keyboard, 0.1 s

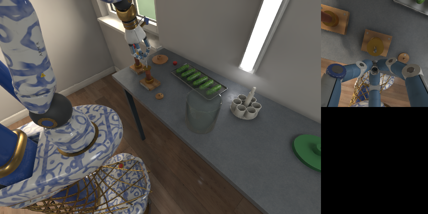R -123 374 669, 9 98 19, 43 13 -89, 7, tips 0 -12 145, 11 6 145, -9 5 145. Base. Camera 572, -6 75 66, 100 9 0

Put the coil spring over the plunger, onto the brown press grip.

> d3 f3 w5 x7
